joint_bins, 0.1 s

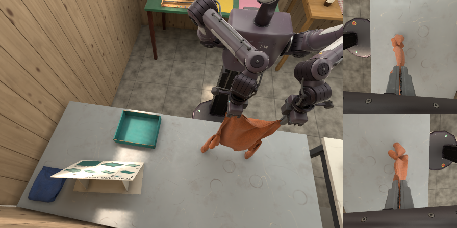R joints 147 13 -131 89 -70 56 64, 500 -100 504, 0 0 -100, -100 -1 0, 3. L joints 148 16 -131 91 -72 54 63, 497 126 502, 0 0 -100, 100 1 0, 2. Torso joints 832. Base. Camera 924 -258 1231, -46 -11 -88, -18 98 -3

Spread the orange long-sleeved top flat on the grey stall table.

128 127 128 128 128 128 128 0 128 128 128 128 128 128 128 0 128 128 128 128
